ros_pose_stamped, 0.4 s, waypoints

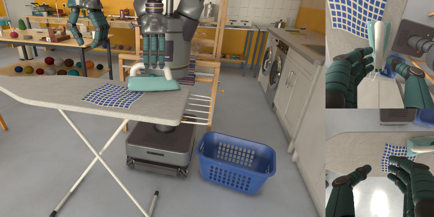R 632 -268 1126, 0 0 -100, 0 100 0, 59, tips 0 -45 232, 37 42 234, 0 42 234, -37 42 234. L 563 52 1032, -1 1 -100, -97 -23 1, 45, tips 0 38 232, 37 -35 234, 0 -35 234, -37 -35 234. Camera 1642 345 1340, -87 -19 -46, -23 97 3
right_pose: {position: {x: 0.6319, y: -0.2679, z: 1.1262}, orientation: {x: 0.000, y: -1.000, z: 0.000, w: 0.000}}
right_gripper: {position: 0.0591}
right_thumb: {thumb_x: 0.0000, thumb_y: -0.0451, thumb_z: 0.2318}
right_index: {index_x: 0.0368, index_y: 0.0423, index_z: 0.2343}
right_middle: {middle_x: 0.0000, middle_y: 0.0423, middle_z: 0.2343}
right_ring: {ring_x: -0.0368, ring_y: 0.0423, ring_z: 0.2343}
left_pose: {position: {x: 0.5627, y: 0.0517, z: 1.0322}, orientation: {x: 0.786, y: -0.619, z: -0.007, w: 0.001}}
left_gripper: {position: 0.0448}
left_thumb: {thumb_x: 0.0000, thumb_y: 0.0382, thumb_z: 0.2318}
left_index: {index_x: 0.0368, index_y: -0.0349, index_z: 0.2344}
left_middle: {middle_x: 0.0000, middle_y: -0.0349, middle_z: 0.2344}
left_ring: {ring_x: -0.0368, ring_y: -0.0349, ring_z: 0.2344}

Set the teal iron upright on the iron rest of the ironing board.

right_pose: {position: {x: 0.6317, y: -0.2679, z: 1.1264}, orientation: {x: 0.000, y: -1.000, z: 0.000, w: 0.000}}
right_gripper: {position: 0.0598}
right_thumb: {thumb_x: 0.0000, thumb_y: -0.0457, thumb_z: 0.2319}
right_index: {index_x: 0.0369, index_y: 0.0425, index_z: 0.2342}
right_middle: {middle_x: 0.0000, middle_y: 0.0425, middle_z: 0.2342}
right_ring: {ring_x: -0.0369, ring_y: 0.0425, ring_z: 0.2342}
left_pose: {position: {x: 0.5620, y: 0.0515, z: 1.0122}, orientation: {x: 0.786, y: -0.619, z: -0.004, w: -0.001}}
left_gripper: {position: 0.0301}
left_thumb: {thumb_x: 0.0000, thumb_y: 0.0301, thumb_z: 0.2317}
left_index: {index_x: 0.0369, index_y: -0.0279, index_z: 0.2344}
left_middle: {middle_x: 0.0000, middle_y: -0.0279, middle_z: 0.2344}
left_ring: {ring_x: -0.0369, ring_y: -0.0332, ring_z: 0.2345}
